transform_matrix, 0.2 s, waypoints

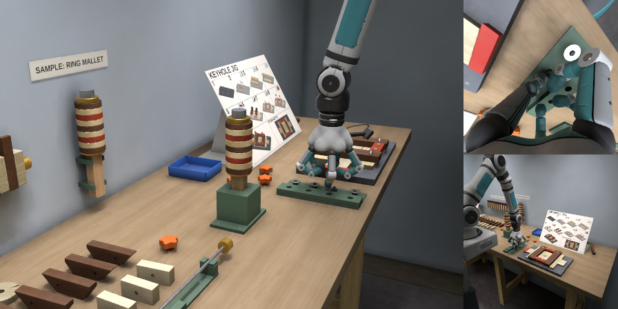R 452 21 866, 0 -1 -100, 27 96 -1, 20, tips 0 0 147, 26 -8 108, 16 22 109, -16 22 108, -26 -8 108. Base. Camera 182 1109 1309, 42 -85 -32, -90 -44 -1
matrix: -0.964 0.267 -0.004 0.452 0.267 0.964 -0.007 0.021 0.003 -0.007 -1.000 0.866; gripper: 0.020; thumb: 0.000 0.000 0.147; index: 0.026 -0.008 0.108; middle: 0.016 0.022 0.109; ring: -0.016 0.022 0.108; little: -0.026 -0.008 0.108
base: 0.000 0.000 0.000

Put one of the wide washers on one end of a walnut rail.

matrix: -0.964 0.267 -0.007 0.453 0.267 0.964 -0.002 0.023 0.006 -0.003 -1.000 0.858; gripper: 0.021; index: 0.025 -0.008 0.108; little: -0.026 -0.008 0.109
